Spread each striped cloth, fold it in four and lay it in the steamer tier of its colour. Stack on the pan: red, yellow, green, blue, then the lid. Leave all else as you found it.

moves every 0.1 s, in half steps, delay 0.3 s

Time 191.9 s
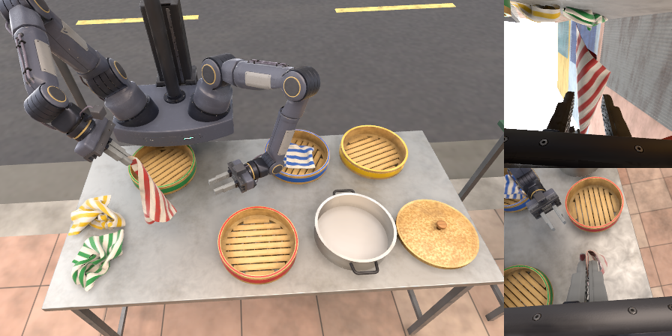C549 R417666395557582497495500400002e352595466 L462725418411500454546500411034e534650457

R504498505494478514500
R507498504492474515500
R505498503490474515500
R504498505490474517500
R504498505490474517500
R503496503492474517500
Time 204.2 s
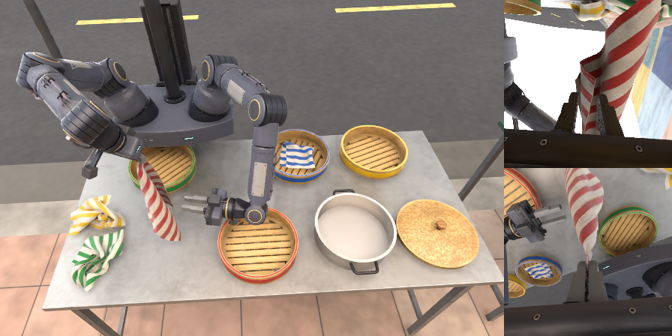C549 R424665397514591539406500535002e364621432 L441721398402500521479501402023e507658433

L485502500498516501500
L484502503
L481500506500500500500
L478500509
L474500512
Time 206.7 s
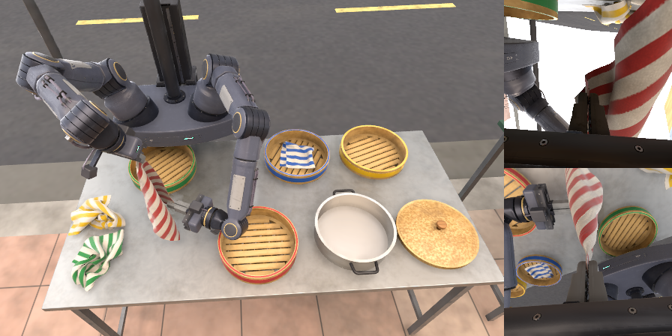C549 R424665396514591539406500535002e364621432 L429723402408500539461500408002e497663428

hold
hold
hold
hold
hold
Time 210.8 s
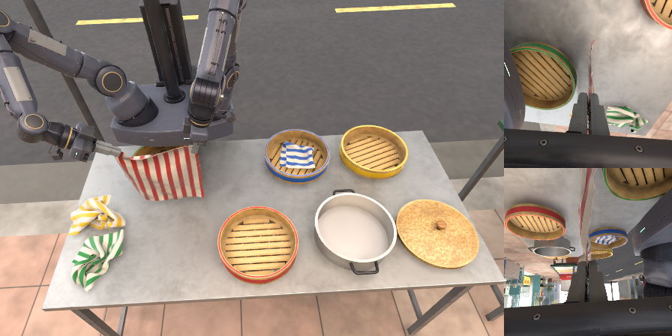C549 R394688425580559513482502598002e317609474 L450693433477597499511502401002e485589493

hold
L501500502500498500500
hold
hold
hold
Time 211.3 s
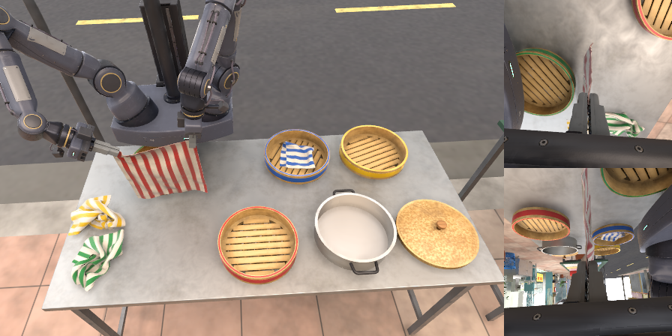C549 R393689426581557510487501599002e317609477 L450690434483598498513500401002e485589495

hold
R502498501
L502500501
hold
hold
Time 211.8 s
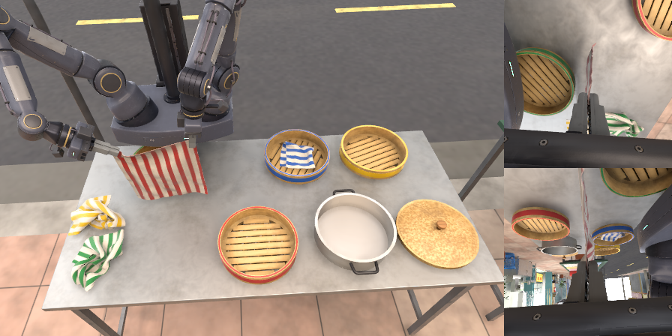C549 R393689426581558510487501599002e317609477 L450690434483599498513500401002e485589495

hold
hold
hold
hold
hold
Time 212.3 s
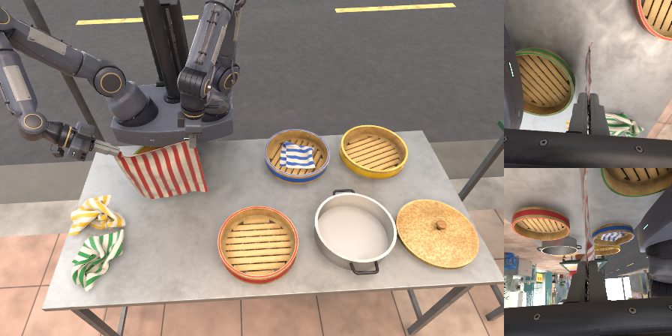C549 R393689426581558510487501599002e317609477 L450691434483599498513500401002e485589495

hold
R500514508 L501516510
R498530515 L500532515
R498536513 L500536513
R498534509502500499500 L499532511
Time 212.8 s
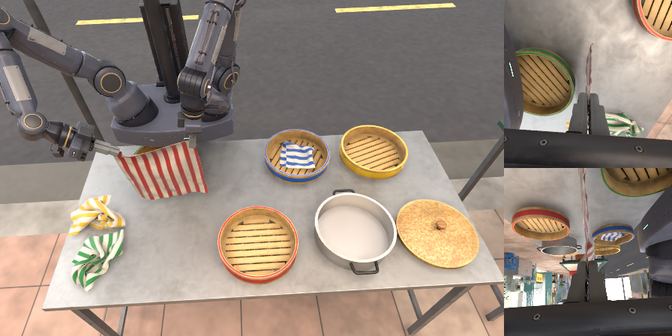C549 R393690427581558510487501599002e316609476 L450692434483598498513500401002e484589494

R500530506 L500532506
R501528504 L501530504
R501524496499500502500 L503524497498500501500
R503522489499500504500 L503522489
R504518478500502506500 L505518480
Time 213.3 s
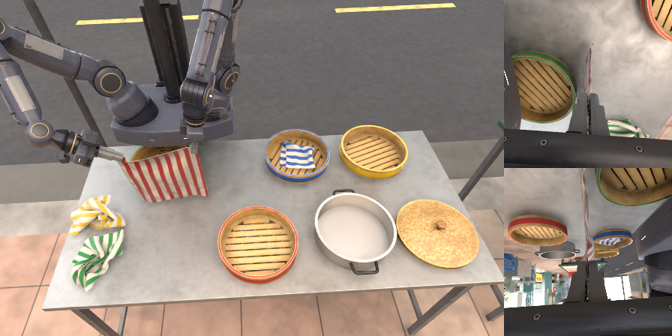C549 R393699429581557511487500599002e312615472 L449701436483599498513500401002e481589489

R504516472 L505518474
R503518468499500504500 L504518470
R505522465498500507500 L503520468
R505526465498500509500 L505524465
R505530465498500509500 L507530467
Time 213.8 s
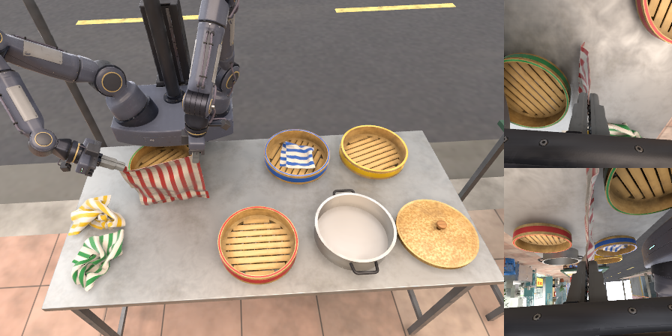C549 R393705422579560511487500599002e312619465 L450707430483598498513500401002e477591481

R506532463498502509500 L506534465
R505536461497502511500 L506536463
R505540459498500513500 L505536461
R507542458499500511500 L505540459
R506544457499500511500 L507542458
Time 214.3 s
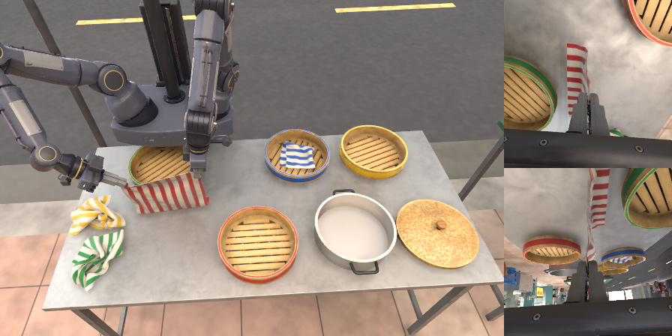C549 R395714411574567510487500599002e315625454 L451716420483598498513500401002e474596468

R506544457497500511500 L507542458
R506542457497502511500 L507542458
R506542457497502511500 L509540460
R507540458497500511500 L507538460
R505538461499500511500 L505538461
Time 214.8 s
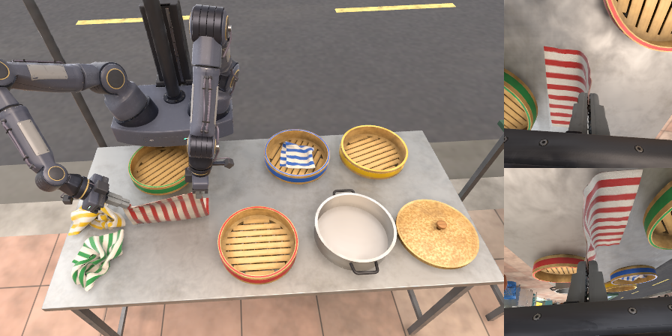C549 R396727399567574509487500599002e322632442 L452728407483598498513500401002e472606453

R504538463499500511500 L506536463
R506538463497502511500 L508536462
R506536463497502511500 L506534465
R504534463499500511500 L506534465
R504532463498500509500 L506532465
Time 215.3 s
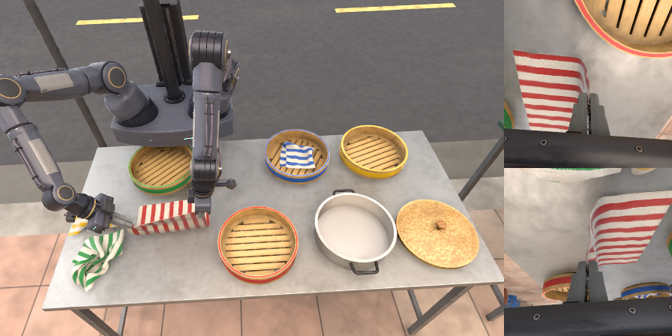C549 R398738387559580508487500599002e330639432 L454739396483598498513500401002e471617443

R505532465498500509500 L507532467
R505534465499500511500 L507532467
R505534465497502511500 L506532465
R505532465496502509500 L506530465
R503532468498500509500 L507530467
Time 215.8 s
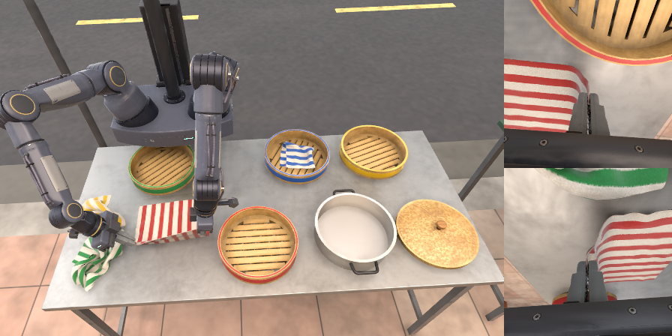C549 R399748377552585508487499599002e339647425 L455749386482598498513500401002e471628435

R503532468499500511500 L507530467
R505530465497500511500 L507530467
R503530468496500509500 L508528469
R502528472498500509500 L506526471
R501516483 L505514482
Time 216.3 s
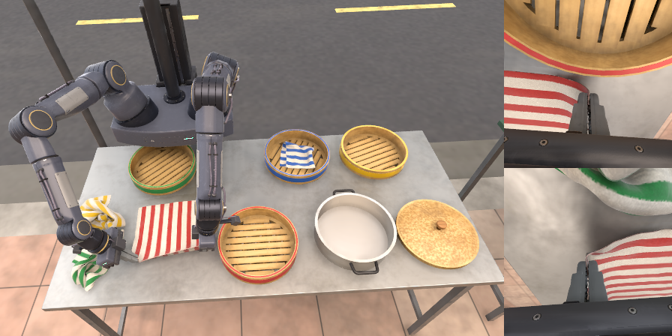C549 R401757367544589506487500599002e349656420 L456758376482598498513500401002e471640429

hold
hold
L501498502
R501498502
hold
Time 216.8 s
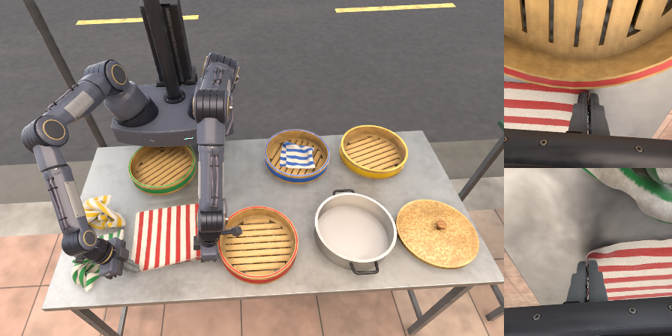C549 R401761363541591506487500599002e353661418 L457761372482598497513500401002e471646427

hold
hold
R501498502
hold
hold
hold
R499498502500500500528 L501498502500500500528
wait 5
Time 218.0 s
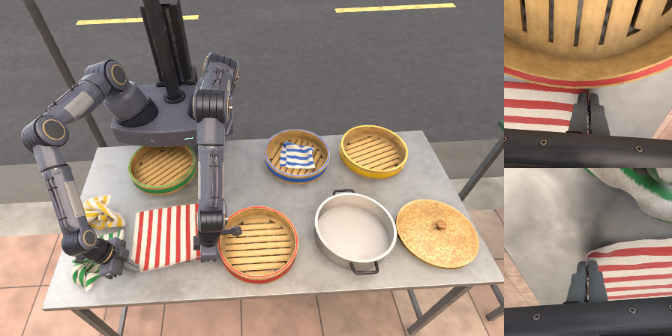C549 R402761363541591506487500599006e353661418 L457761372482598498513500401002e471646427

hold
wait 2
R501496502 L500496500
R498488494 L501484496
R495476489 L502472491
R495472491498500501500 L502468491
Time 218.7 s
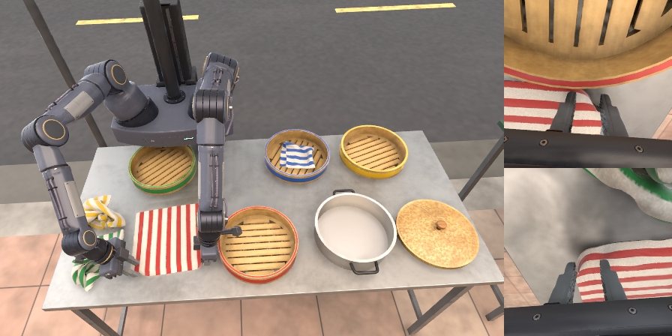C549 R401761363541591506487500599030e353660418 L457761372483598498513500401030e471646427

R498472494499500502500 L503472495
R498476499498500513500 L501476498501500496500
R496480501497500524500 L500478500501500489500
R497482503497500526500 L499480502500500487500
R499482504498500528500 L499482502501500489500
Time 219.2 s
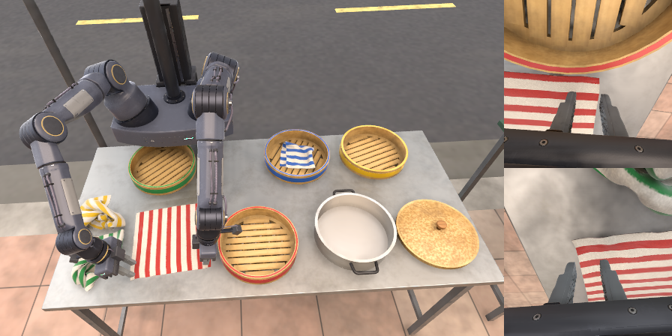C549 R400754360537593505487500599030e355656418 L458754369484599498513500401030e470642428

R500484506496500528500 L497486503501500489500
R500484508496500528500 L497486503503500489500
R501488512496502528500 L495488506503500489500
R504490513497502526500 L493490506501500489500
R503492510498500515500 L495496506500500494500
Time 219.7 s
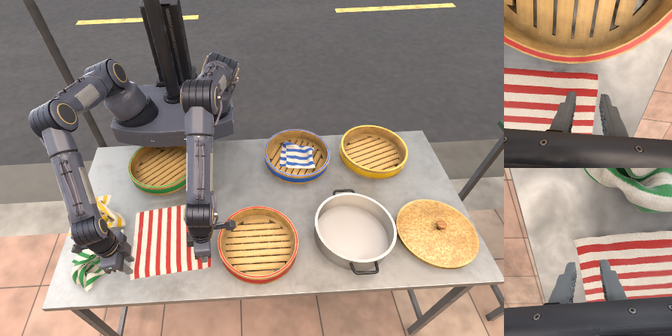C549 R400750361512599502487500599030e368646420 L457750369495600499513500401030e462640429

L499498502
hold
hold
R500520492 L501520496
R501540483502500499503 L502542491502500499503
R501546483 L502548491
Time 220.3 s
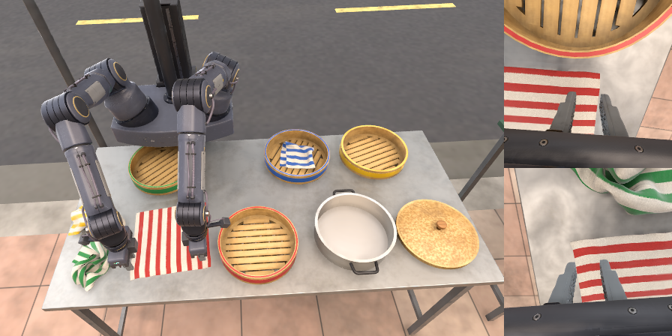C549 R400749363500600500487500599030e375643421 L456749370500600500513500401030e458639430

R501538489 L501538496
R501530498500498500500 L500530500
R500526500 L501526502
R500522500500500500500 L501522502
R499516502 L501516502
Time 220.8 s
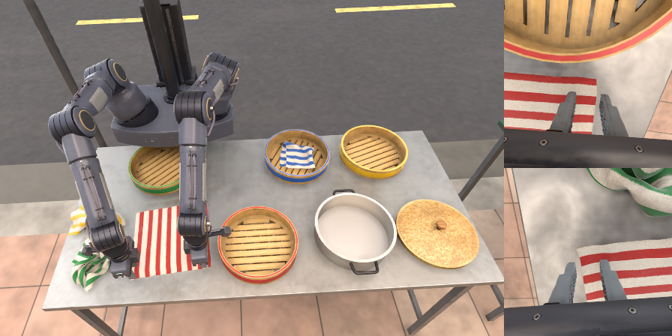C549 R401759359500600501487499599032e376655418 L456759368500600501513501401033e458649427

R499510504 L500508500
hold
R501498502
hold
hold
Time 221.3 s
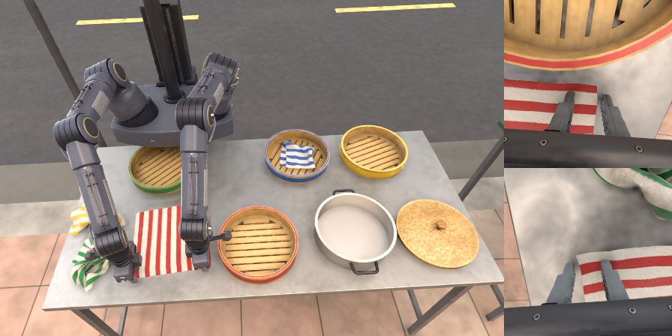C549 R401764359500600502487498599033e377658417 L456764368500600501513501401033e458652426

hold
L501500504
R501502502 L501502504
R501504502 L501504502
R499506502 L499506502
R499504502 L499506502
R499506502 L501506502
L501506502
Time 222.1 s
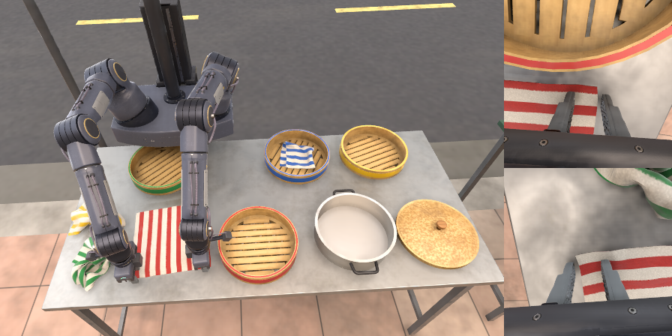C549 R401765359500600501487499599033e377659417 L456765368500600501513501401033e458653426

hold
hold
hold
hold
R499506502500500500500 L501504502500500500500
R499506504500500500493 L499504504500500500493
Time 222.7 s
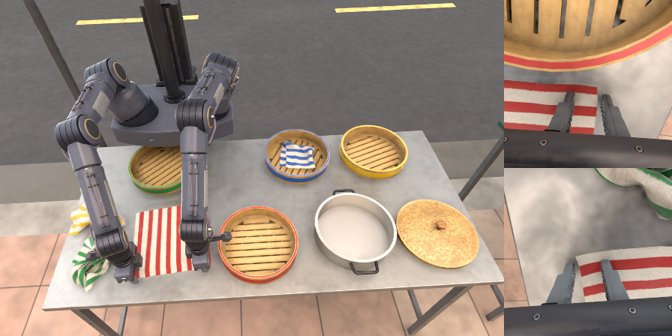C549 R401765359500600502487498599033e377660417 L456765368500600501513501401033e458654426

R498504507 L500504506500500500500
R499504511501500502487 L498504509500500500487
R499504511 L499504511
R499504511502500499490 L501504510501500502490
R499504511 L501502510
R499504511500500500496 L499504511500500500495
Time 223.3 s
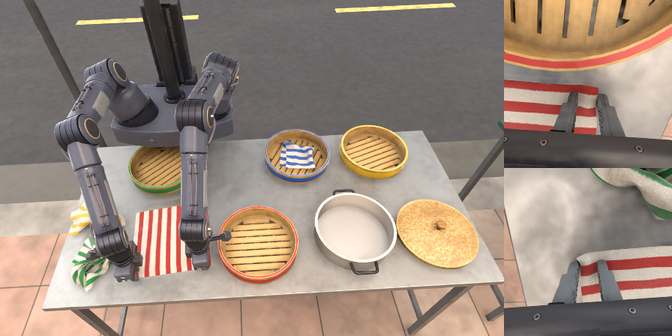C549 R400765360499600502487498599020e377659417 L456765369500600502513502401020e458653426

R497504511 L499504511
R499504511500500500495 L499504511500500500495
R499504511 L499504511500500500495
R498506509
L500504506
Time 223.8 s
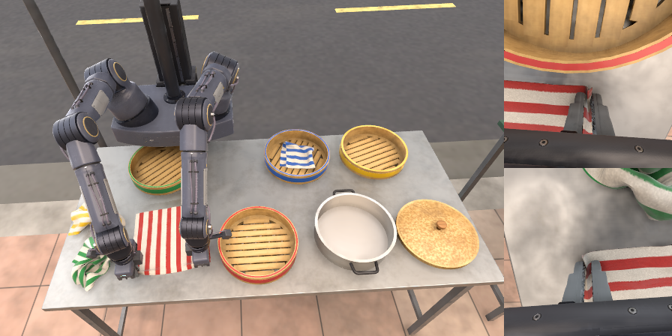C549 R400765362499600503487497599002e377657417 L456765371500600503513503401003e458651426

hold
R500504506
hold
R499506504
hold
L499506504
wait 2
L499504504
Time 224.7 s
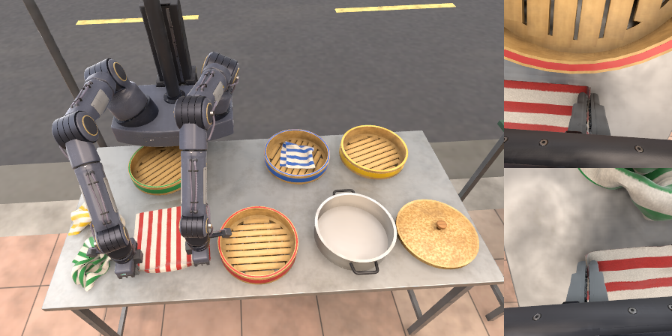C549 R400765362499600503487497599002e376657417 L456765371500600502513502401003e458651426

hold
R499504504
hold
hold
R499506504
hold
L499506504
hold
hold
L499504504
hold
R499504504
hold
R499506504
L499506504
hold
L499504504
hold
hold
R499504504
L499506504
hold
R499506504 L499504504
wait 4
L499506504
hold
hold
L501504504
hold
R499504504
hold
R499506504 L499506504
hold
L499504504
hold
hold
hold
R499504504
hold
hold
R498490509 L500490506
R498474513 L499474511
R498464513 L498464513
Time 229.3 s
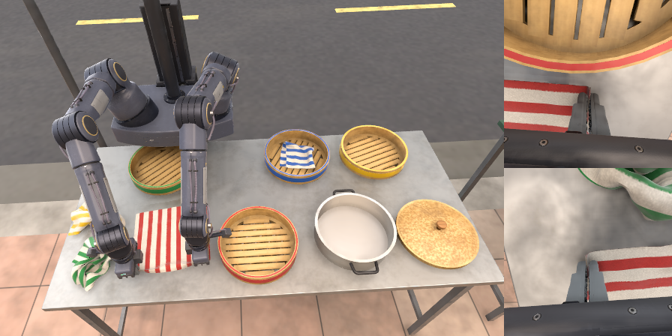C549 R400765362499600503487497599002e376657417 L456765371500600502513502401003e458651426

R499464517 L499464519
R497466520 L498466521
R498466521 L498466521
R497466526498500499500 L497466526498500501500
R496466530496498499500 L496464530496500499500
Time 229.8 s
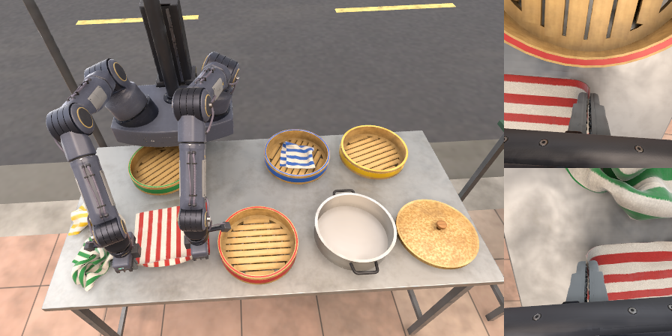C549 R400757366499600503487497599002e375647419 L455757375500600502513502401003e457642429

R495464539494498500500 L497464538493500498500
R494466543493500498500 L494468543493500498500
R492474546493500498500 L494474545494498500500
R492482544494498500500 L494482545494498500500
R493490542492498500500 L496490543493498498500
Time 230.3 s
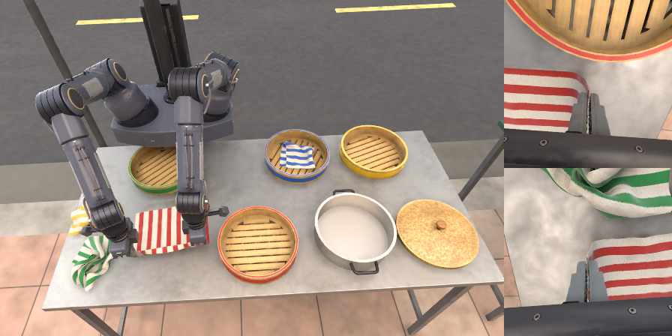C549 R399748374500600499486501599002e372633425 L454748383501600498513498401003e456628436

R495496541489500499500 L496496543491498498500
R494500543489498497500 L494498543489498499500
R494498543489498497500 L494500543489500497500
R493498540489498499500 L495498541489500497500
R495500541489498499500 L495500541489498499500
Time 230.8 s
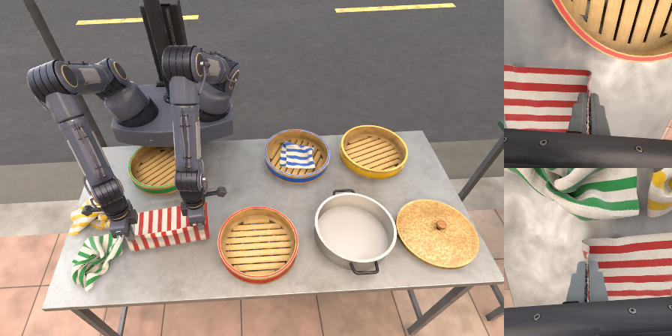C549 R397745385502600491486510598002e372622431 L453745394501600491514491401003e453619443

R495506541489500499500 L495506541489498499500
R495514539489500499500 L495514541489498499500
R495522539489498499500 L495524541489498499500
R495530539491498498500 L495530541491498498500
R494532537491498498500 L497532538491498498500
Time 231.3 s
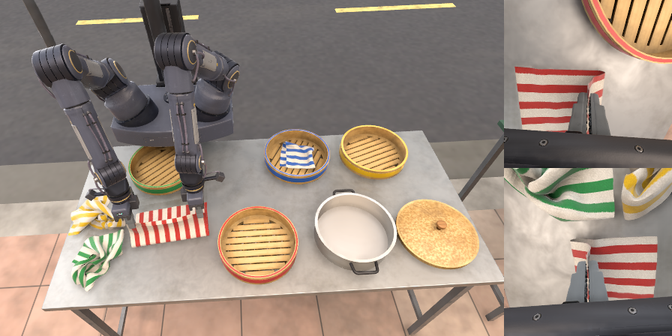C549 R395746396503598480485520597002e380617436 L451746406503598480515480403003e448616447

R495530533489498499500 L497530532491500498500
R496526528 L496528528493500498500
R495526526 L496526528
R497524524498500501500 L497524524498500501500
R498524521 L498524523
